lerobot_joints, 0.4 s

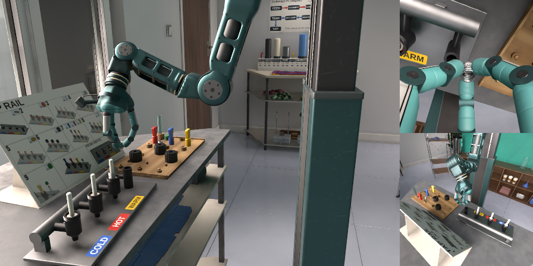R joints 1 10 106 40 -103 116, 442 62 139, 0 -1 -100, -23 -97 1, 12, tips 0 -12 152, 13 8 152, -14 8 152. Torso joints 741. Base. Camera 43 930 439, 18 -94 -29, -98 -18 -3
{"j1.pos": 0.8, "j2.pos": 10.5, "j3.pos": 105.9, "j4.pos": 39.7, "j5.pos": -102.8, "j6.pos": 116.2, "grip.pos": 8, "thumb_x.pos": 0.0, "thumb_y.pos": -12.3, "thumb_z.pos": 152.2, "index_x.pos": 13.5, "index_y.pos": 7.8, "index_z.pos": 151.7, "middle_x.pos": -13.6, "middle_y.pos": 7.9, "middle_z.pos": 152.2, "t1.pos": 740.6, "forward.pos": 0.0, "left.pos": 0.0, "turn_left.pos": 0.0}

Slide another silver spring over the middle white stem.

{"j1.pos": -14.6, "j2.pos": 12.1, "j3.pos": 109.1, "j4.pos": 34.8, "j5.pos": -97.6, "j6.pos": 130.8, "grip.pos": 0, "thumb_x.pos": 0.0, "thumb_y.pos": -3.7, "thumb_z.pos": 148.3, "index_x.pos": 3.6, "index_y.pos": 2.4, "index_z.pos": 146.9, "middle_x.pos": -2.4, "middle_y.pos": 1.3, "middle_z.pos": 146.2, "t1.pos": 740.6, "forward.pos": 0.0, "left.pos": 0.0, "turn_left.pos": 0.0}
